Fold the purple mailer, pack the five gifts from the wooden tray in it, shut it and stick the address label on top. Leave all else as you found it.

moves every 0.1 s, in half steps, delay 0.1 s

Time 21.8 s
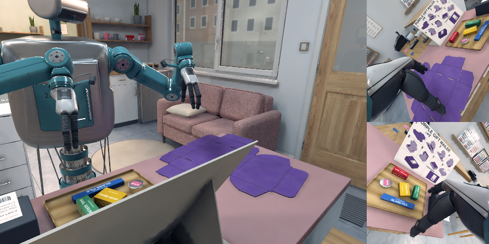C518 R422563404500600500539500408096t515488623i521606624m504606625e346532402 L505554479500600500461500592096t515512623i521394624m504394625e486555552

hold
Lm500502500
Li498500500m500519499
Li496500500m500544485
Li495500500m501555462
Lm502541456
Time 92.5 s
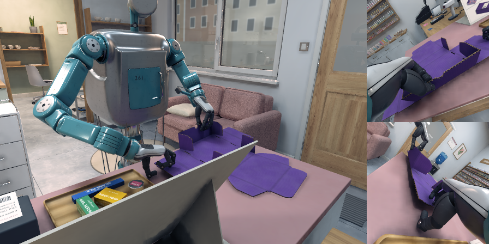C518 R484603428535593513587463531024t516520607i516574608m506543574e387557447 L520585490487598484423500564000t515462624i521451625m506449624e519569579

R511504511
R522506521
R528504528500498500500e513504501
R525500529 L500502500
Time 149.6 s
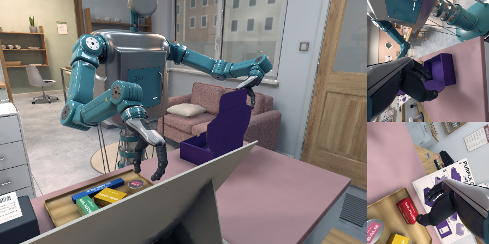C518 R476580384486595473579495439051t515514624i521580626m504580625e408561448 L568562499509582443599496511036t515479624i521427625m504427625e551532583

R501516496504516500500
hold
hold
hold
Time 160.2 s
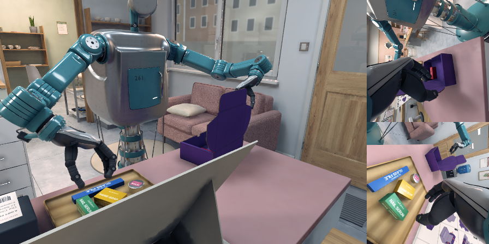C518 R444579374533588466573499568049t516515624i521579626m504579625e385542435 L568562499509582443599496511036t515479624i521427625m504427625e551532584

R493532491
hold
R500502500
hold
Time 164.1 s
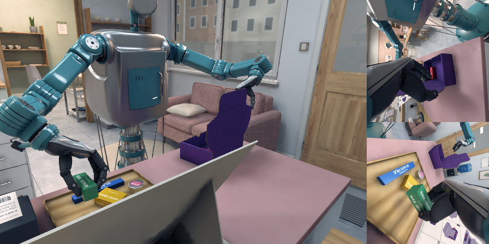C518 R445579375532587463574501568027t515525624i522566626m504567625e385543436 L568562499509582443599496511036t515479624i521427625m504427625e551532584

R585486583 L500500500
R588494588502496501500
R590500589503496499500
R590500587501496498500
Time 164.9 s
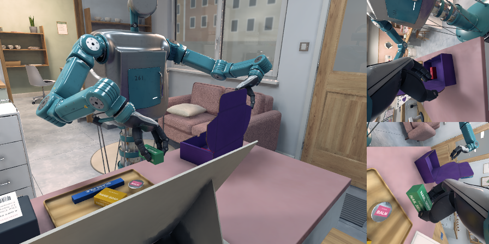C518 R484577412534587465570501571027t515525624i522566626m504567625e395555443 L568562499509582443599496511036t515479624i521427625m504427625e551532584

R588498587501496498500
R588498587501496498500
R590500587500496500500
R590500589500496500500
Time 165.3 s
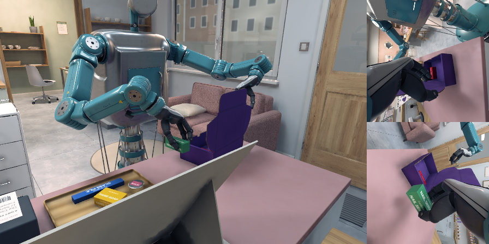C518 R501577429535587466569501573027t515525624i522566626m504567625e405558445 L568562499509582443599496511036t515479624i521427625m504427625e551532584

R587502590501496498500e577514533
R585502590501496498500e577512539
R587502590500496500500
R585506590500496500500
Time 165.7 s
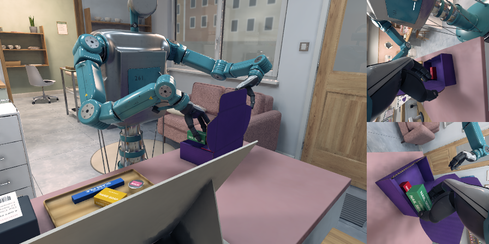C518 R520577449536587467567501575027t515525624i522566626m504567625e422561452 L568562499509582443599496511036t515479624i521427625m504427625e551532584

R574520579e556488522
R561534563501498498500e537482504
R536558534e514494503
R513576510t503522494i499485495e497512512
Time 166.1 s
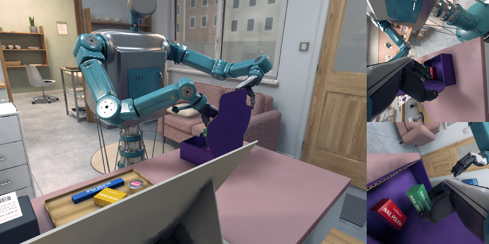C518 R535583464536587468565501576027t515525624i522566626m504567625e435558457 L568562499509582443599496511036t515479624i521427625m504427625e551531584

R501574498
R500562496
R499550497
R500538500
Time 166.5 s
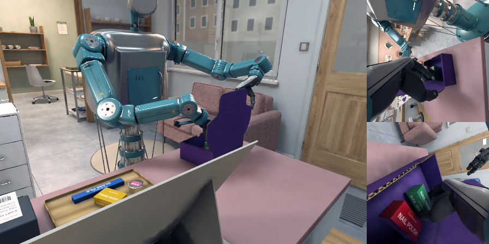C518 R536598464537587468565500576026t515525624i521566625m504566625e434561460 L568562499509582443599496511036t515479624i521427625m504427625e551532584

R500522500
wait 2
Rt503517496i499489497m500495499
Rt501506499i500496499m500498500
Rt500499500i500501500m500501500
Rt500499500i500501500m500501500
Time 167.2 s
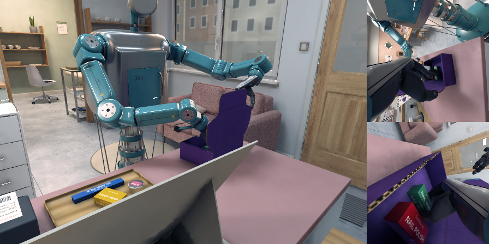C518 R536601464537587468565500576027t515524625i521566625m504567625e434562461 L568562499509582443599496511036t515479624i521427625m504427625e551532584

Rt500498500i500502500m500502500
Rt500498500i500502500m500503500
Rt500495500i500507500m500506500
Rt501489500i500511500m500511500
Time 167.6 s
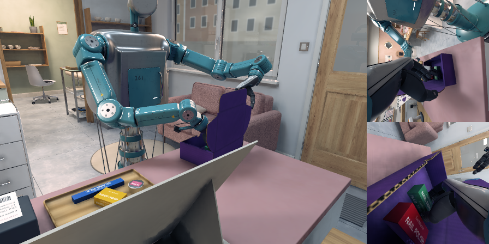C518 R536601464537587468565500576033t514522625i521569626m504570625e434562461 L568562499509582443599496511036t515479624i521427625m504427625e551532584

Rt501483499i500515500m500515500
Rt501484500i500516500m500516500
Rt500490500
hold
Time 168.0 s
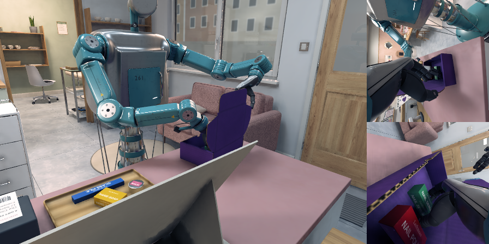C518 R536601464537587468565500576063t515507624i521585626m504585625e434562461 L568562499509582443599496511036t515479624i521427625m504427625e551532584

R500494500
R500472500
R497448501
R494424504t500501500
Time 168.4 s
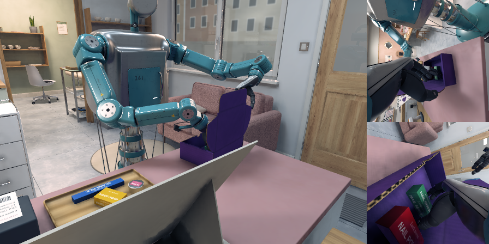C518 R536599464537587468565500576073t515502625i521590626m504590625e434561460 L568562499509582443599496511036t515479624i521427625m504427625e551532584

R488414504500502500500
R471422486503516499500
R454440465508532497500
R443464448511546494500
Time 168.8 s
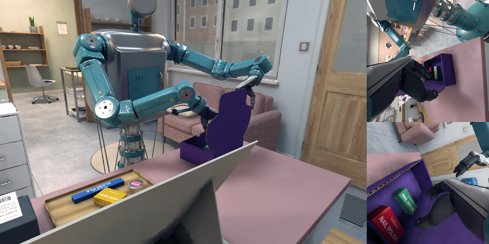C518 R531581463535587466571499570072t515503625i521590626m504590625e430559455 L568562499509582443599496511036t515479624i521427625m504427625e551532584

R440484440512554492500
R439494437512558492500e441532513
R439496437512558492500e448530518
R439496437514558493500e454526518
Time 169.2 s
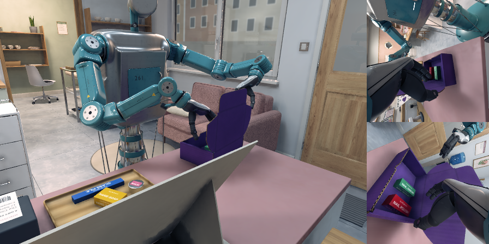C518 R518577449526589462592488536072t515503625i521590626m504590625e417566456 L568562499509582443599496511036t515479624i521427625m504427625e551532584

R439496437514558493500
R437498436511558494500
R436500438511558494500
R435500440512558492500
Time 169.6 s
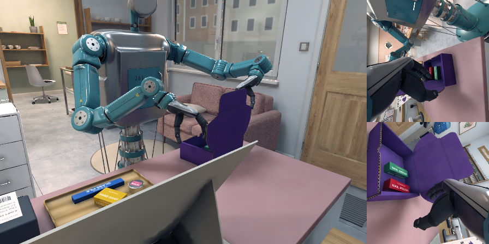C518 R504576436515591462598481493072t515503625i521590626m504590625e409570460 L568562499509582443599496511036t515479624i521427625m504427625e551532584

R435500440512558492500
R435502440511558494500
R435502440511558494500
R434502439514558493500
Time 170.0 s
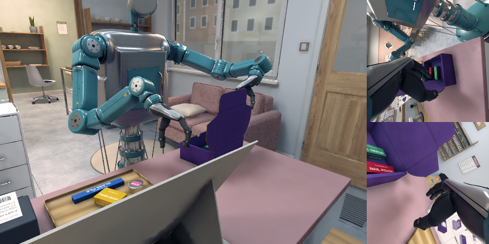C518 R491576424506594466587478455072t515503625i521590626m504590625e406572464 L568562499509582443599496511036t515479624i521427625m504427625e551532584

R434502439514558493500
R434504439511558494500
R435504440511558494500
R435502440513558494500
